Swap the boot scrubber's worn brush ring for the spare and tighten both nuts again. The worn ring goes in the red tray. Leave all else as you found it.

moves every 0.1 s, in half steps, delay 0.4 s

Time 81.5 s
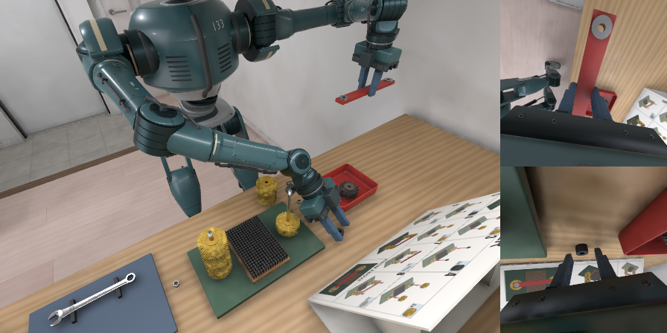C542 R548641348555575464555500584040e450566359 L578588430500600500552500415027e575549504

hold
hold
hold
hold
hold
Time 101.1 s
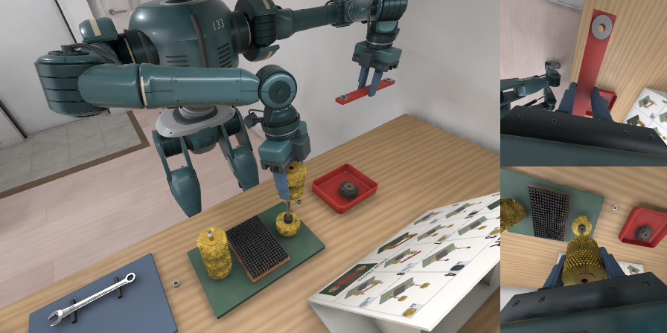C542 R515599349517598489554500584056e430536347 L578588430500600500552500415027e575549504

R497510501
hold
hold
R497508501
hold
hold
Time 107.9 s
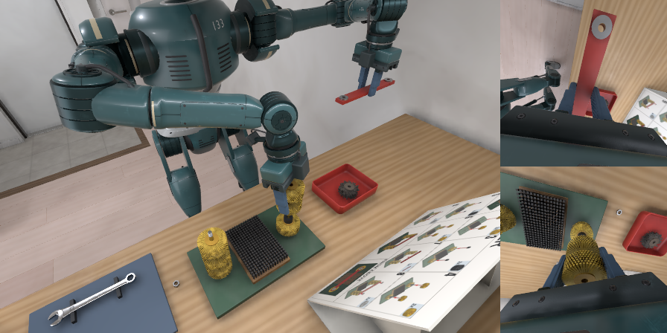C542 R515611349516598492555498584056e432543346 L578588430500600500552500415027e575549504

R500506500
R500506500500500500500
hold
R500504500
R500504500
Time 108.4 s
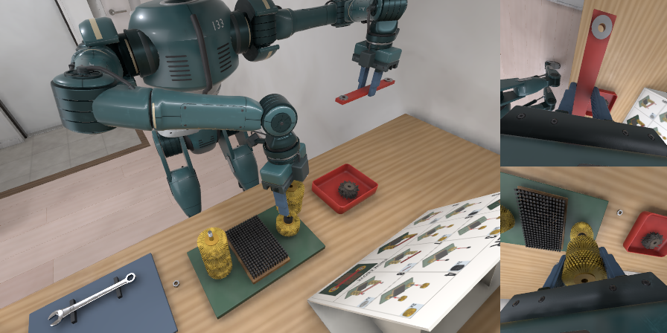C542 R515612349516598492555498584056e432543346 L578588430500600500552500415027e575549504

R500506500
R500508500
hold
R499504502
R499504502500500500500
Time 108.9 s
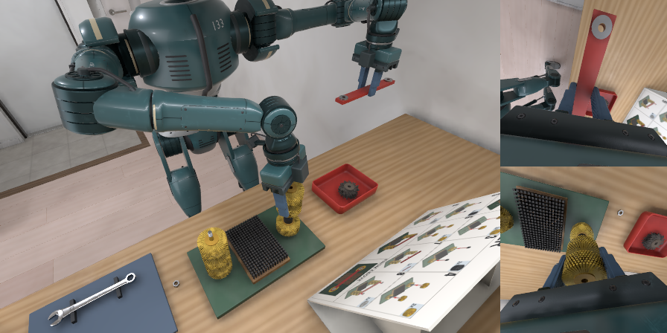C542 R515613349516598492555498584056e432544346 L578588430500600500552500415027e575549504

R499506502
R500506500
R500504500
R500504500
R500504500
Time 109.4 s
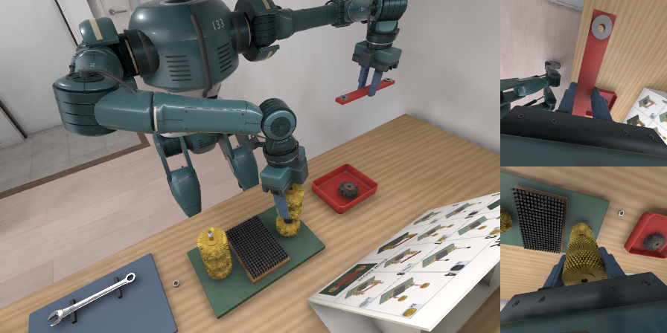C542 R515614350517598492555498584056e432544346 L578588430500600500552500415027e575549504

R499506502
R499506502500500500500
hold
R500504500
R500504500
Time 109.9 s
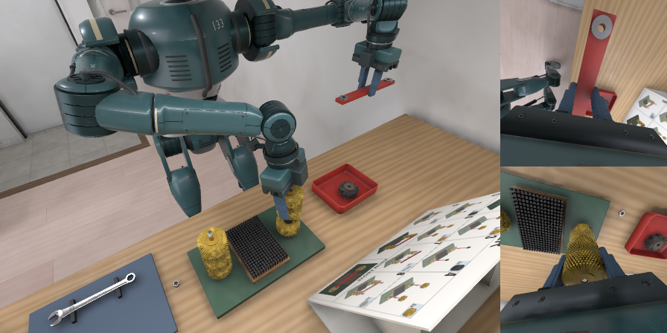C542 R515615350517598491555498584056e432545346 L578588430500600500552500415027e575549504

R500506500
R500504500500500500500
R500504500
R500504500
R500506500
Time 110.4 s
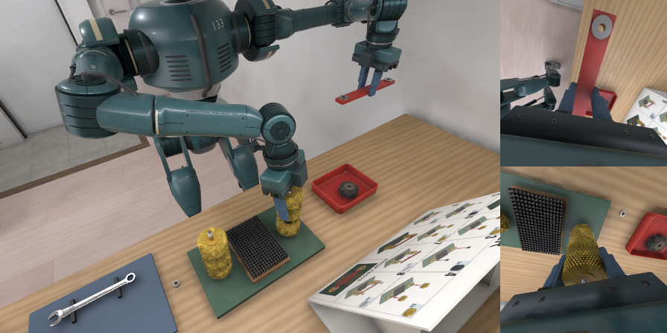C542 R515616350517598491555498584056e432545346 L578588430500600500552500415027e575549504

hold
hold
hold
hold
hold
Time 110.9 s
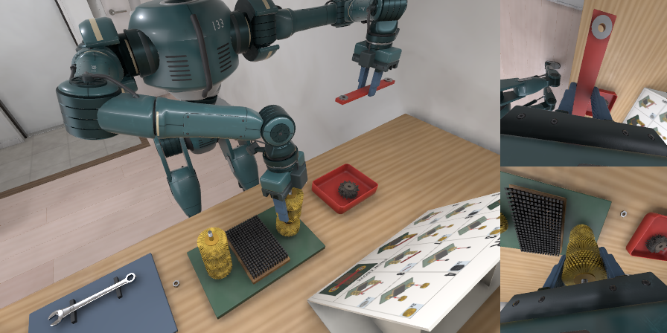C542 R515617350517598491555498584056e432546346 L578588430500600500552500415027e575549504

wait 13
R500510500
R500516500
R498518499
R500514500
R500510500
hold
hold
R500500500
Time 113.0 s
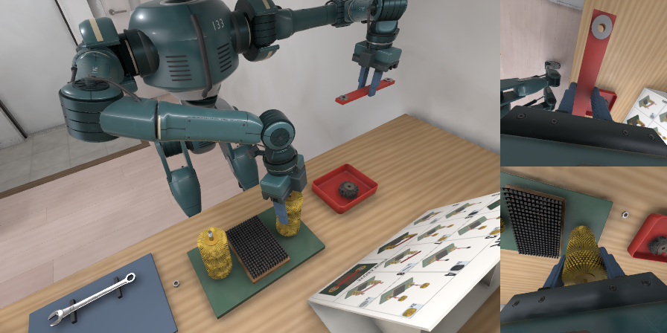C542 R515620350517598491555498584056e433548346 L578588430500600500552500415027e575549504

hold
hold
hold
R500500500500500500516
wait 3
R500492500 L497498496
R500470500 L490500488
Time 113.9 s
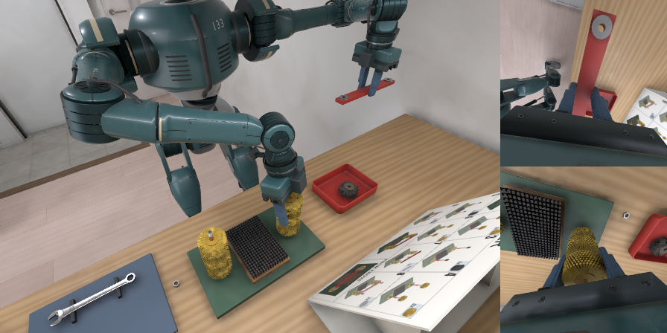C542 R515621350517598491555498584057e433548346 L578588430500600500552500415027e575549504

R496442503 L481500479
R492416507 L470502470
R477418520502502501460 L461502458
R449454544502506501460 L452502445
R421494559503510504460 L444502437
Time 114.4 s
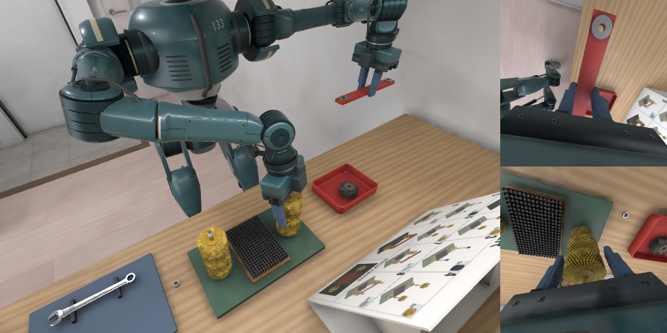C542 R515617350517598491554498584072e432545346 L577588428500600500552500415027e575549502

R402520554503514504467 L438504431
R396530533504516504500 L438504431
R392536511505520507500 L439504429
R391542490505524507500e416508489 L437504429e504488411
R394542474505524507500 L435504428
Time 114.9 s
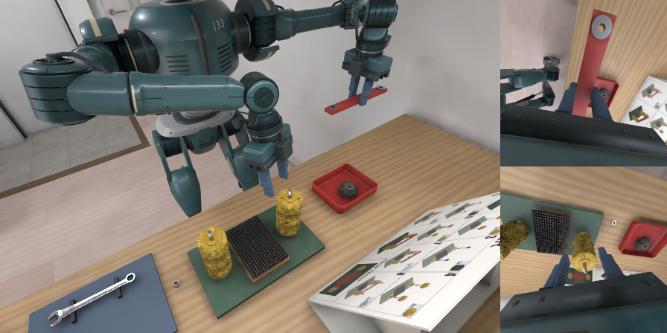C542 R502605359515598491559498581045e420537343 L565589415500600500552500415027e580548486

R397542464505524507500 L437502429
R398542458507526508500 L437504429
R405544453508526506500 L439504429
R412544443506524505500 L438506431
R423546430504524504500 L436506430
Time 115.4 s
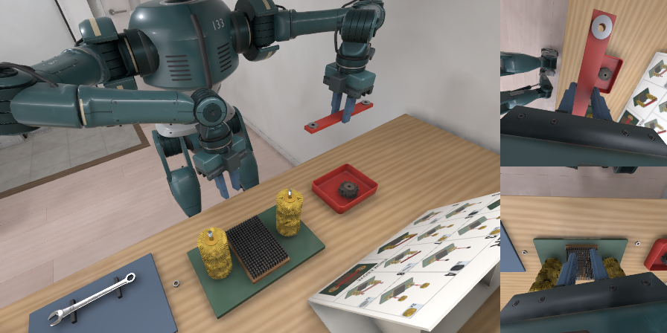C542 R475614358509599492573499568025e397540341 L548590397500600500552500415027e580546461

R437546420506522505500e456514512 L436504430
R455544411506520505500 L437504429
R477540403503516504500 L439504429
R492536409501512503500 L437504429
R503526428502508501500 L437502429e445492430
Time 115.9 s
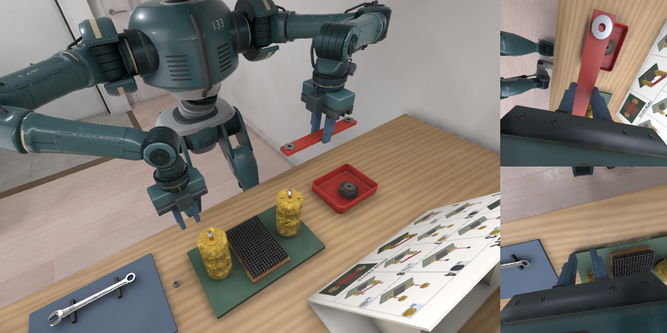C542 R452626343503600497587499550025e378546344 L531592378500600501552501415027e573546437

R507516450500506500500 L436504430
R507506477 L438504431
L438504431
L438504431
L442504437
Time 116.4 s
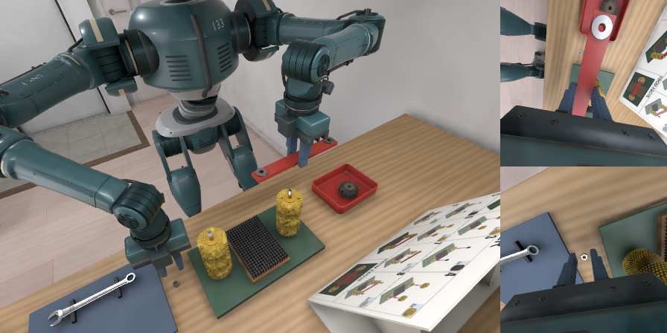C542 R448635321500600501592500539025e382551343 L514593360500600501552501415027e559545418

L451506446
L461508456
L472512466
L479514474
L487516485
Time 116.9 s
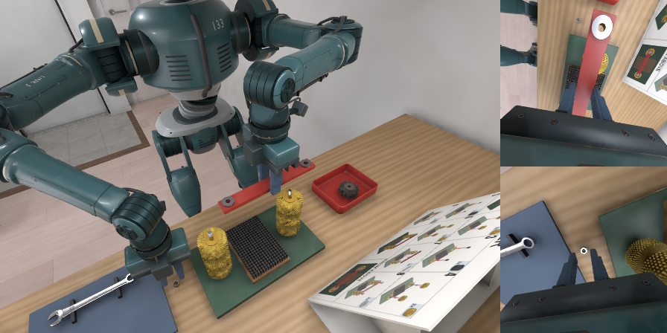C542 R448636320500600500592500539025e383551343 L498595343500600501552501415027e540545404

L495516493
hold
hold
hold
L499500502
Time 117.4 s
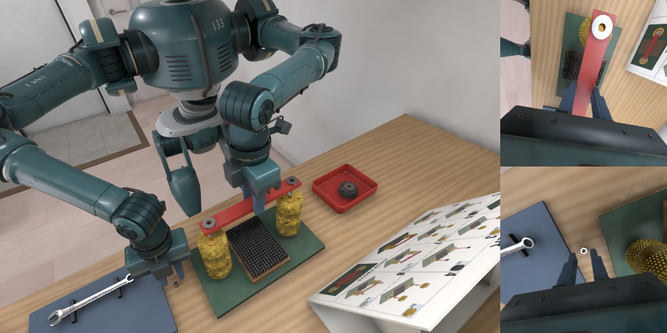C542 R448636320500600500592500539025e383551343 L492599336500600500552500415027e532547400

L496504503
L496506503
L499508502
L500510500
L500510500
L500510500
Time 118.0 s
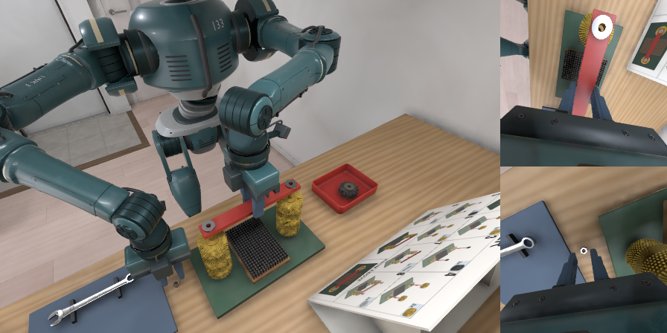C542 R448636320500600500592500539025e383551343 L492600336500600500552500415027e532547400

L500510500
L500510500
L500510500
L500510500
L499510502
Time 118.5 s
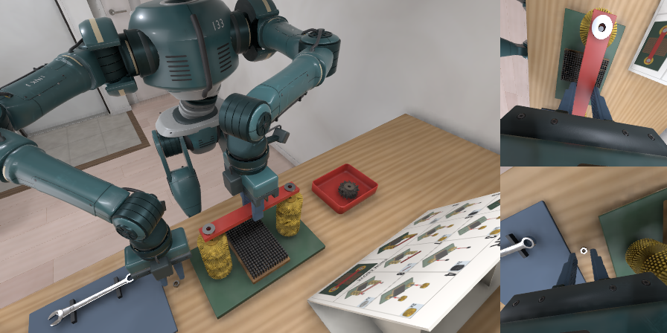C542 R448636320500600500592500539025e383551343 L492603336500600500552500415027e532549400

L499512502
L500512500
L500498500500500500500
hold
hold
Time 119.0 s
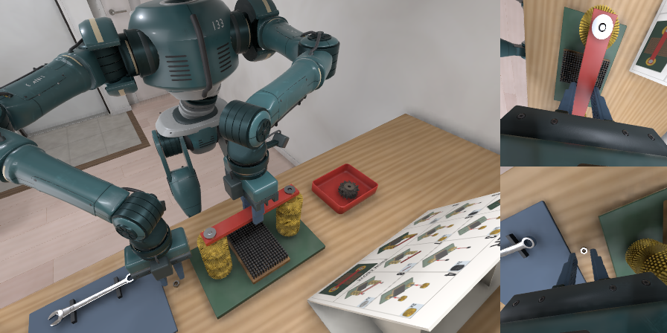C542 R448636320500600500592500539025e383551343 L492606336500600500552500415028e532550400

hold
hold
hold
L500500500
L500502500
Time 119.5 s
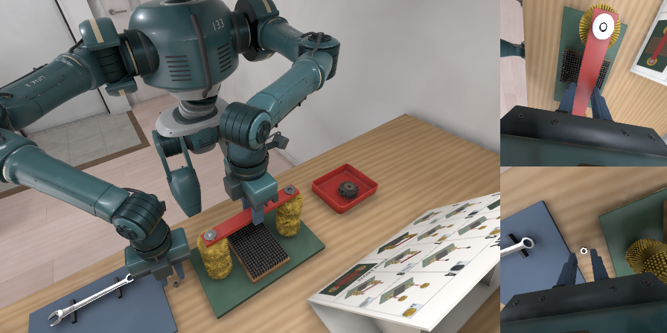C542 R448636320500600500592500539025e383551343 L492606336500600500552500415027e532550400

L500506500
L500508500
L500512500
L500500500
hold
hold
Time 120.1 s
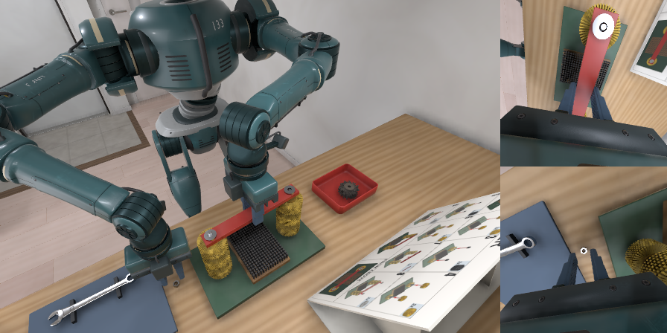C542 R448636320500600500592500539025e383551343 L492606336500600500552500415027e532550400

hold
hold
hold
L502502496
L504504496500498500500
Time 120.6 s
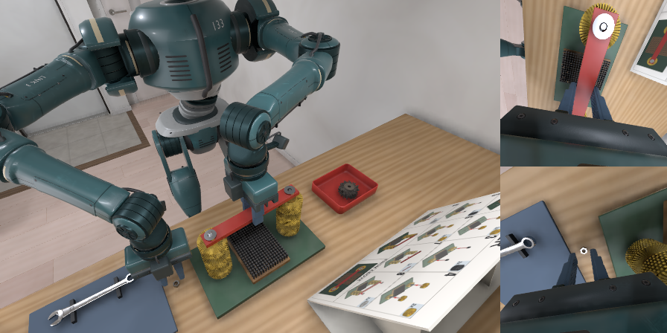C542 R448636320500600500592500539025e383551343 L492606336500600500552500414027e532550400

L505504498500500500500
L505502503
L504502504
L502500505
L499500506
L497500505501498498500
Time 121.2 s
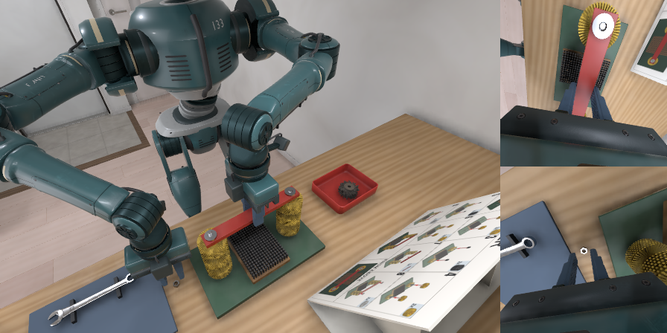C542 R448636320500600500592500539025e383551343 L492606336499600500552500414027e533551400

L495500502501500498500
L494500499503502499500
L495500497
L498500495501500498500
L503498495500498500500
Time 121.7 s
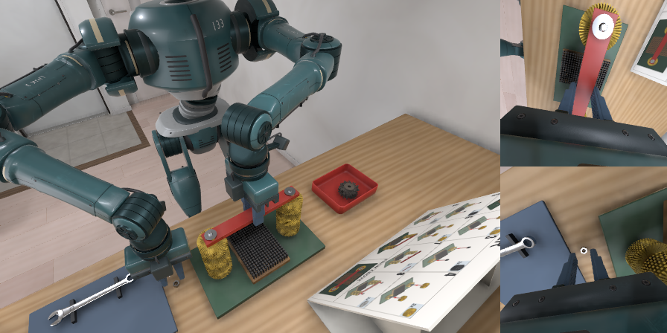C542 R448636320500600500592500539025e383551343 L492606336500600499552499414027e533551400

L504498497500496500500
L502498501
L501498503498500499500
hold
hold
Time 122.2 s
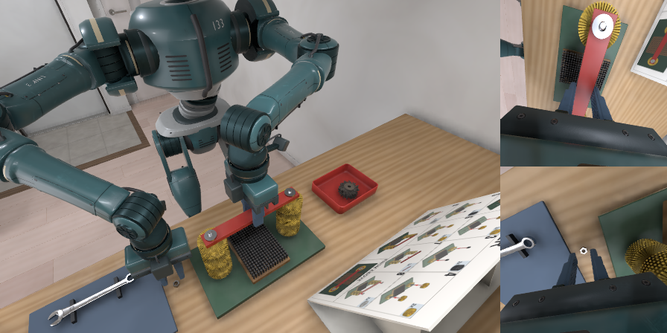C542 R448636320500600500592500539025e383551343 L492607336500600501552501414027e532551400

hold
L498500499
L498504499
hold
L502504501
hold
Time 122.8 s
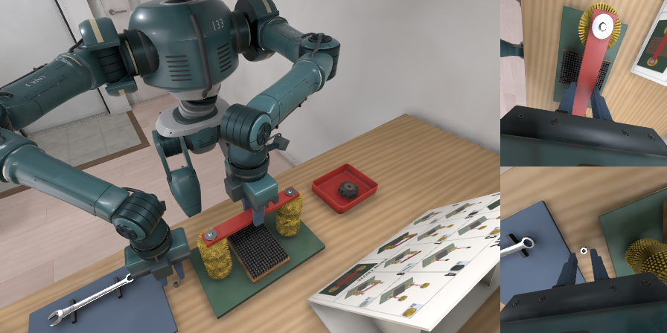C542 R448636320500600500592500539025e383551343 L492607336500600500552500414027e532551400

hold
hold
L500502500501500498516
hold
hold
hold
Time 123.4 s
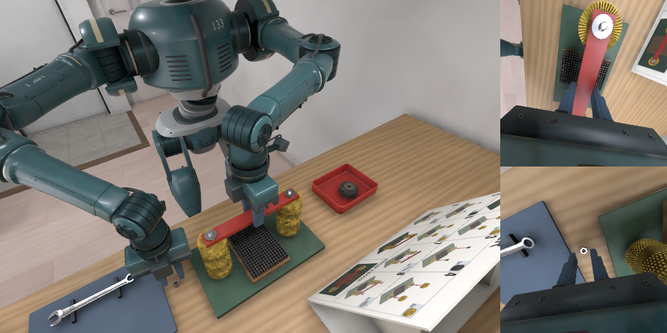C542 R448636320500600500592500539025e383551343 L492607336499600499552500414027e533551400

L500488504
L501468512
L503460535500502500482
L505472572500504500500
L514488597500506500500
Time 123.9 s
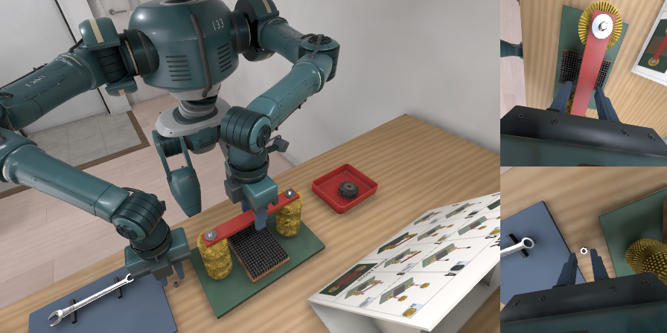C542 R448636320500600500592500539025e383551343 L492607336500600500552500414043e533551400

L529496604500506500500
L543500602502508501500
L557506596502510501500
L567522580502508501500
L568548561502508501500
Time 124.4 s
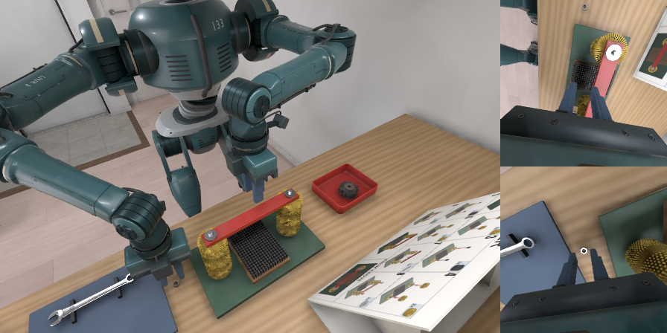C542 R448636320500600500592500539025e383551343 L494601352500600499549499413025e548548409

L566574542503508499500
L559590525503506499500
L552596512502504501500
L547598505500504500500
L540586500
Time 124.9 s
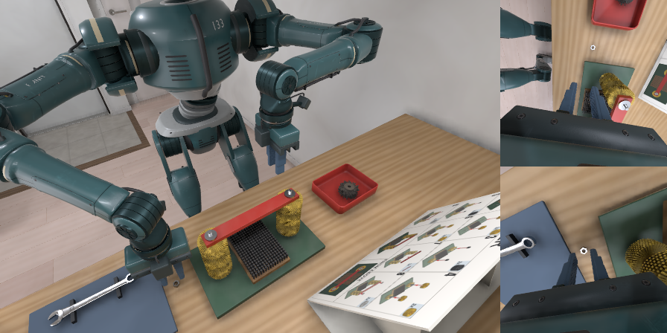C542 R448636320500600500592500539025e383551343 L510607372500600499542499409025e566553426

L530564499500502500500
L518540500
hold
L503502499
hold
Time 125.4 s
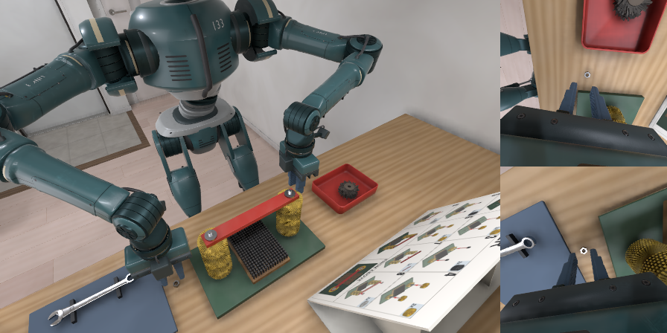C542 R448636320500600500592500539025e383551343 L522631374500600500539500408025e569563432

L500500500
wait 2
R500514500 L498516499
R501528498 L499530497
R501534498 L501534498
R501528498 L501528498
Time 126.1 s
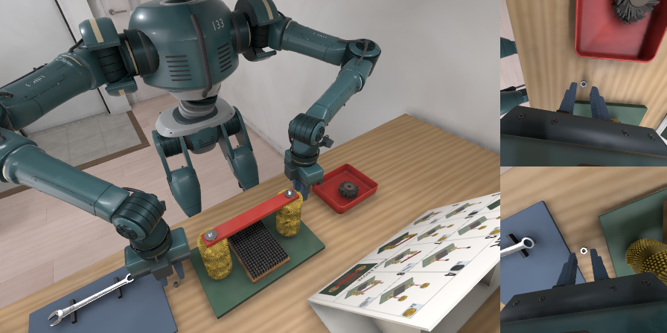C542 R448636320500600500592500539025e383551343 L524635374500600500539500408025e569564433

R500516500 L500516500
L499506502
hold
hold
R500500500500500500475 L500500500500500500474
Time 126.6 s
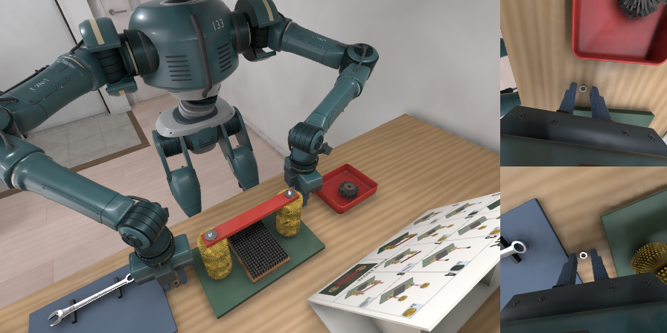C542 R448642319500600500592500539025e384554343 L524641374500600500539500408025e568568432

hold
hold
hold
hold
hold
hold
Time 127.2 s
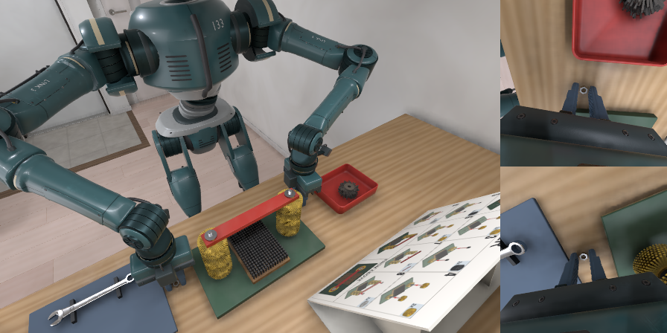C542 R448642319500600500592500539013e384554343 L524641374500600500539500408012e568568432

hold
R500476500 L498474495e501480494
R502450501 L496446489500502500500
R505422503500498500500 L491418482
R505404503 L487402476500502500500
R507394504500496500500 L486392471500502500500
R510390503500496500500 L486388466
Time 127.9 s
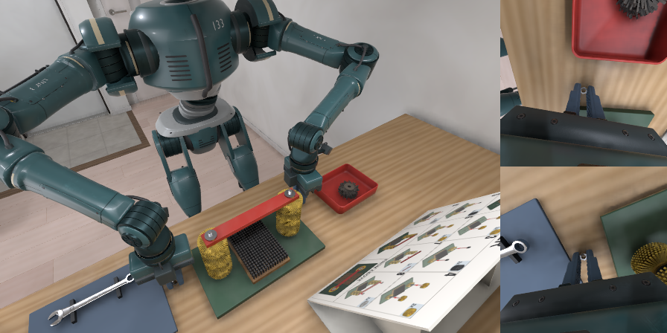C542 R449637319500600500592500539012e383552343 L524636373500600500538500408012e568564432

R516392504502492501500e504450504 L483392462500504500500
R526396506502488501500 L480398454
R546416512500480500500 L474416440500506500500
R565438517500472500500 L467436428500506500500
R576468518499468502500 L469468431500506500500
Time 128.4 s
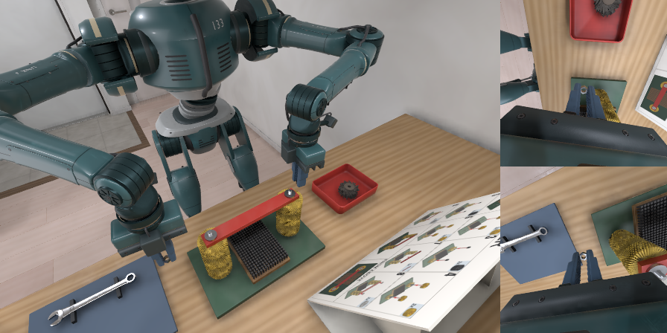C542 R451610320500600500590500543012e381540344 L520608365500600499536500407012e566552425

R576490518499468502500 L478494446500504500500
R562500515500472500500 L488504470
R544500511501480498500
R522500504
hold
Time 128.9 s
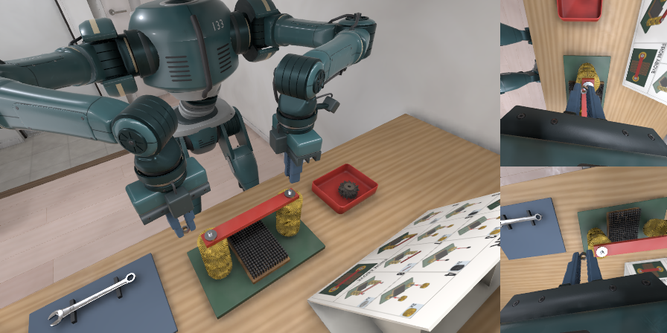C542 R467596324499600500578501563012e394535342 L512595349500600500532501405012e553546413

hold
hold
hold
hold
hold
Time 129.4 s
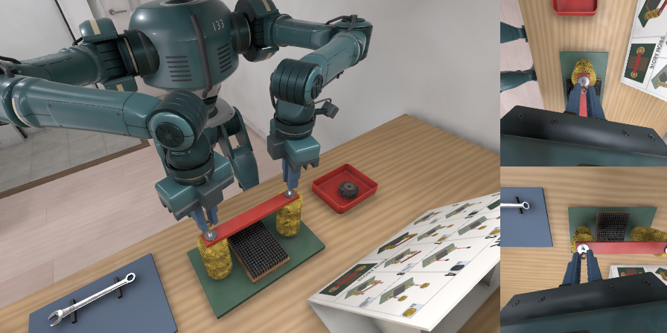C542 R473596326500600500572500570012e399535342 L512595348500600500532500405012e552546412

R500502500 L500502500
R500506500 L500506500
R500510500 L500510500
R501510498 L500510500
R499510497 L500510500
R499510497 L502510501
R498510499 L502512501
R500510500500498500500 L500510500
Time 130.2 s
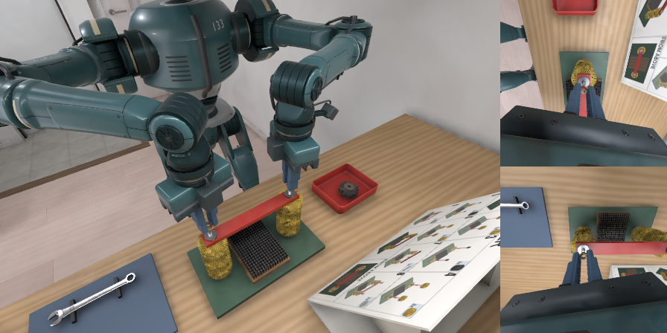C542 R473598326500600500572500570012e399535342 L512596348500600500532500405012e552546412

R500510500 L500510500
R500510500 L500510500
R500510500 L500510500
R500510500 L500510500
R500508500 L500508500
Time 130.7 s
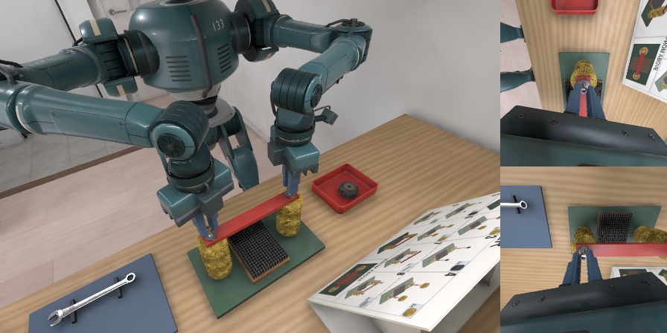C542 R473600325500600500571500570012e400537342 L512599348500600500532500405012e553548412

hold
hold
R500504500500508500500 L498504499500506500500
R500504500500518500500 L498504499500516500500
R500504500500542500500e502492501 L498504499500538500500
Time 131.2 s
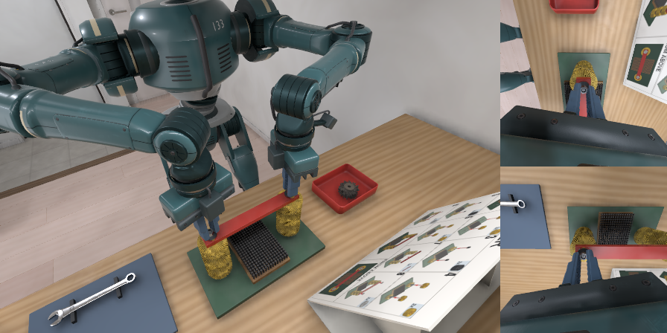C542 R473602325500600500571500570012e400538341 L512601348500600500532500405012e553549412

R500504500500566500500 L498504499500560500500
R500504500500590500500 L498504499500580500500
R500504500500602500500 L498504499502592501500
R500504500501610498500e504490502 L498504499502598501500
R500504500501612498500 L498504499500600500500
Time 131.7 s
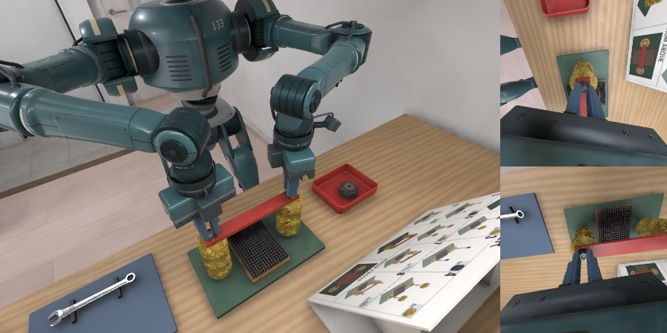C542 R473602325500600500588500547012e400536342 L512601348500600500507500400012e553549412

R500504500500612500500 L498504499500600500500
R498504499500612500500 L498504499502600501500
R498504499499610497500 L500504500502598501500
R498504499499610497500e501486503 L500504500502598501500
R498504499500612500500 L500504500502600501500
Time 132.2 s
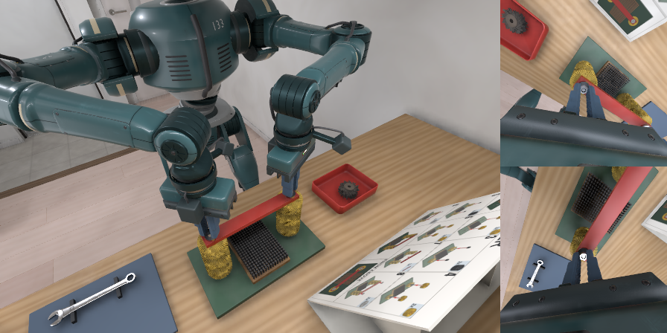C542 R473602325500600500589500455012e401534342 L512601348501600500429500430012e553549412

R498504499500610500500 L500504500502598501500
R498504499500610500500 L500504500502598501500
R498504499500610500500 L500504500502598501500
R498504499500610500500e503486504 L500504500501600503500
R498504499501610498500 L500504500501600503500
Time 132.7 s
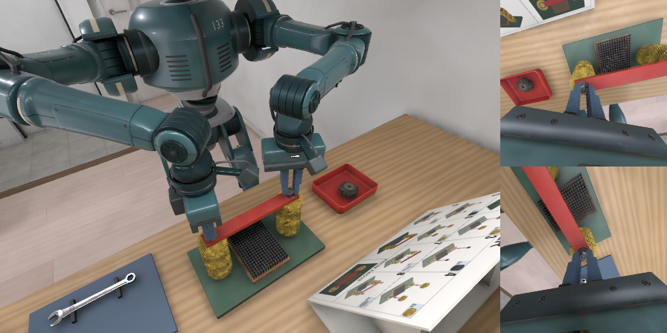C542 R473602325500600500511500401012e401532343 L512601348501600500401501510012e552549412

R499502497501612498500 L500504500500600500500
R499502497500610500500 L500502500500598500500
R499502497500612500500e508480506 L500502500502600501500
R499502497498610499500 L500502500502598501500
R499502497498610499500 L500502500502598501500
